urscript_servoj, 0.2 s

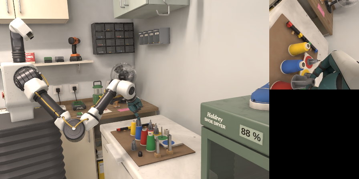R joints 27 35 108 59 -89 -55, 531 -325 158, 37 -16 -91, 41 91 0, 4, tips 15 32 124, 16 58 126, 7 44 63, -10 41 57, -22 41 51. Torso joints 381. Base. Camera -88 -1364 545, 49 85 -19, 86 -51 -4
servoj([0.4674, 0.6122, 1.8808, 1.0241, -1.5605, -0.9626])
rq_move(245)
set_thumb([0.015, 0.032, 0.124])
set_index([0.016, 0.058, 0.126])
set_middle([0.007, 0.044, 0.063])
set_ring([-0.010, 0.041, 0.057])
set_little([-0.022, 0.041, 0.051])
set_torso([0.381])
set_base([0.000, 0.000, 0.0000])

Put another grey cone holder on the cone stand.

servoj([0.6494, 0.4997, 1.6002, 0.9276, -1.5840, -1.1319])
rq_move(255)
set_thumb([0.017, 0.041, 0.122])
set_index([0.017, 0.049, 0.122])
set_middle([0.007, 0.045, 0.062])
set_ring([-0.010, 0.043, 0.056])
set_little([-0.021, 0.041, 0.051])
set_base([0.000, 0.000, -0.0001])
